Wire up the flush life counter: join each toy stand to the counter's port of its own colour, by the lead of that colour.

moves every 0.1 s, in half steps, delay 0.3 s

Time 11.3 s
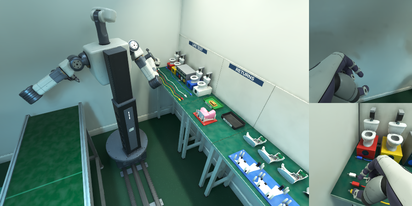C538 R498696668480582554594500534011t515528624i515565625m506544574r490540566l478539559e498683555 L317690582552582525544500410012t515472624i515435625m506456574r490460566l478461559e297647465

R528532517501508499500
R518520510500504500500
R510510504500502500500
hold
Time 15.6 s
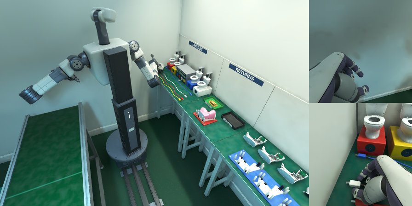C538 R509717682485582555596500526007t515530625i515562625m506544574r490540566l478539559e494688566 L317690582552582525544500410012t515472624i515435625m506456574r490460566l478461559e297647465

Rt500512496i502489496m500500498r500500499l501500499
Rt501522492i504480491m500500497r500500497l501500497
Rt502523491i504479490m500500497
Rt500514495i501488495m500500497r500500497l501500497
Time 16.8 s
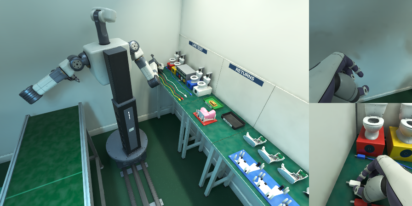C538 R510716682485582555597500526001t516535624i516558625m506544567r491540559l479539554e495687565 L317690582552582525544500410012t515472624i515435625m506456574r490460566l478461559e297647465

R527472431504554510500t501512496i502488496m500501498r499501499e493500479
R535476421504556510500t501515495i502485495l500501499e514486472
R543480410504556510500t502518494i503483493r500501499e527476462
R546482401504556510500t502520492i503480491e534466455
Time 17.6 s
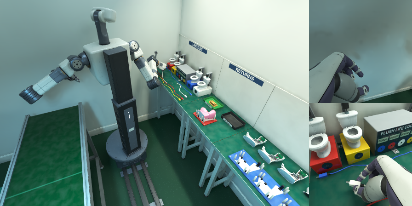C538 R521705658511579561595511469001t516535624i516558625m506545563r490542556l478541551e494686557 L317690582552582525544500410012t515472624i515435625m506456574r490460566l478461559e297647465

R559502394503556509500t503525489e466506471
R560506399503556509500e470506481
R559512411504556510500t502522491i504478490e476510496
R557516421504556510500t502523491i504477490e476518515
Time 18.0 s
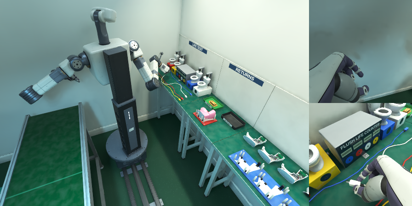C538 R532703637528578556576518437001t516536624i516558625m506545563r490543556l478541551e490684547 L317690582552582525544500410012t515472624i515435625m506456574r490460566l478461559e297647465

R550522442503548509500t502522491i504478490e480522528
R543526461501536507500t502519493i502480492
R534528480500522503500t502520492i502479491
R528526492t501512496i500487495l500501500
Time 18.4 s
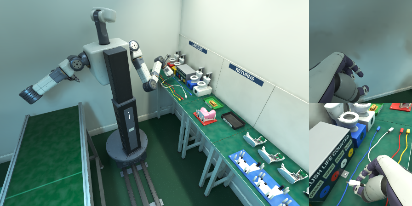C538 R544704619542579545546524415000t516536624i518558625m506545563r490543556l478541551e485686546 L317690582552582525544500410012t515472624i515435625m506456574r490460566l478461559e297647465

R517518500t502510497i497488495
R507508501500500500500
Rt503512496i501489496
R500500500
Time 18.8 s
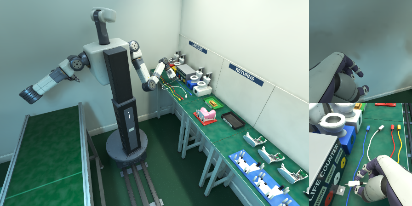C538 R552710613546580538530526408000t515536624i521558626m506545563r490543556l478542551e483688550 L317690582552582525544500410012t515472624i515435625m506456574r490460566l478461559e297647465

hold
R503498500
R508498503500498500500
R516496504500494500500
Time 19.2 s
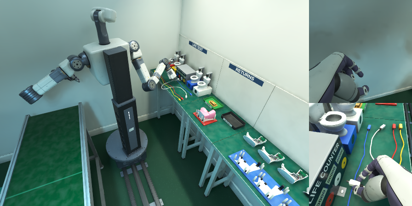C538 R553711613546580538530526408001t517535624i516558625m506545563r490543556l478542551e484689550 L317690582552582525544500410012t515472624i515435625m506456574r490460566l478461559e297647465

R518498504500492500500
R518498504
R516498504500496500500
R513498504
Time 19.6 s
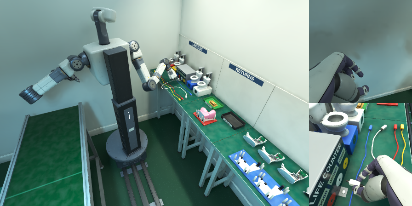C538 R554711614546580538531526409001t517535624i516558625m506545563r490543556l478542551e485688550 L317690582552582525544500410012t515472624i515435625m506456574r490460566l478461559e297647465

R508500503
R507500504t500512496
R506500503
R506500503500502500500
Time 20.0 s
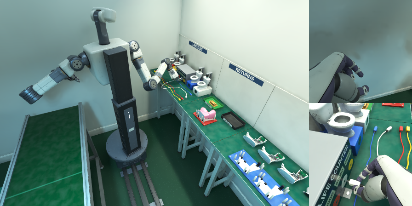C538 R557710614545580540534526410001t517535624i516558625m506545563r490543556l478542551e486687550 L317690582552582525544500410012t515472624i515435625m506456574r490460566l478461559e297647465

R507500501499504501500
R507500504499506501500i502488496
R508500506500510503500t501515495i502485494
R508500506500510503500t502517494i503483493
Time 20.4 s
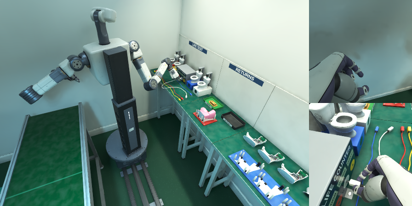C538 R558710615545580540534526409001t517535624i516558625m506545563r490543556l478542551e487687551 L317690582552582525544500410012t515472624i515435625m506456574r490460566l478461559e297647465

R508500506t503520493i504480492
Rt504522491i504478490e510496504
Rt504525490i503475488
Rt505524490i502474487
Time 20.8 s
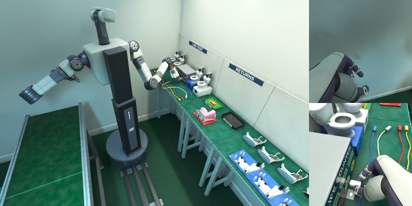C538 R559710615545581537528526408001t515535624i516558625m506545563r490543556l478542551e488688555 L317690582552582525544500410012t515472624i515435625m506456574r490460566l478461559e297647465

Rt506525489i503473487
R503500503500504500500t507532484i505468482
R504500501499510501500t508533483i507468482
R507500504500514503500
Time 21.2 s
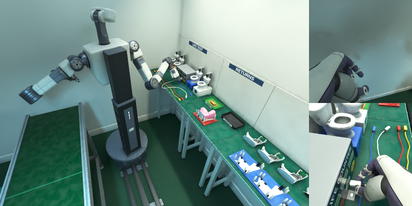C538 R560710615545582536527526407000t514536624i517558625m506545563r490543556l478542551e489688555 L317690582552582525544500410012t515472624i515435625m506456574r490460566l478461559e297647465

R507502507500514503500i507467482
R508502509499514504500
R511502509497514503500
R514502509497514503500
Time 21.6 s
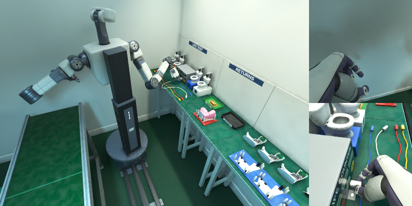C538 R560710616546582533522526406000t514537624i516558625m506545563r490543556l478542551e490688557 L317690582552582525544500410012t515472624i515435625m506456574r490460566l478461559e297647465

R516504507500514503500
R518504510500514503500t511531485
R518504510500514503500
R516504507499510501500
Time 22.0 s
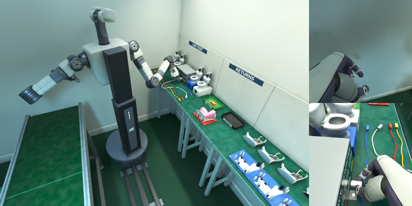C538 R560710616547584528513525404000t512538623i516558625m506545563r490543556l478542551e492689562 L316690582552582525544500410012t515472624i515435625m506456574r490460566l478461559e297647465

R513502507
hold
Rt514530485
hold
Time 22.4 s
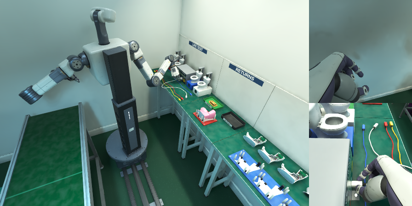C538 R561710617547585524504525403000t511538623i516559625m506545563r490543556l478542551e493689567 L316690582552582525544500410012t515472624i515435625m506456574r490460566l478461559e297647465

R511502506501496499500
R506502500501486496500e499496473
R500502494503476494500
R496502493503474492500t515530485i508467482
R496500493503478494500i508466481
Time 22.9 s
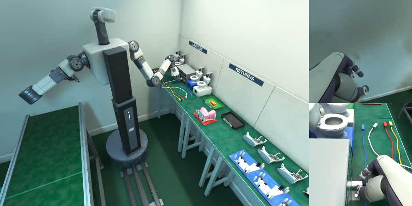C538 R561710617547585523504524403000t511539623i516559625m506545563r490543556l478542551e493689567 L316690582552582525544500410012t515472624i515435625m506456574r490460566l478461559e297647465

R497500494
R499500496501496499500
hold
hold
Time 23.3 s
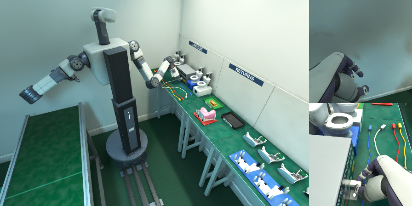C538 R560710616546583532520525405000t516537624i516558625m506545563r490543556l478542551e491688559 L317690582552582525544500410012t515472624i515435625m506456574r490460566l478461559e297647465

Rt506522491i504478490
Rt501505498i501494498
Rt500498500i499501500
Rt500497500i499503500
